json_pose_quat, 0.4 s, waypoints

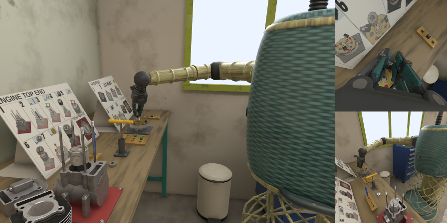R 829 -324 103, 36 -34 -87, -68 -73 1, 16. Base. Camera 164 753 422, 39 -89 -24, -92 -40 2
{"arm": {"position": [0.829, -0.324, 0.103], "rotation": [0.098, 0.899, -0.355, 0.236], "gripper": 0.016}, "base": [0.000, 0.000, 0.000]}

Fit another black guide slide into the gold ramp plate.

{"arm": {"position": [0.830, -0.318, 0.102], "rotation": [0.096, 0.901, -0.351, 0.237], "gripper": 0.009}, "base": [0.000, 0.000, 0.001]}
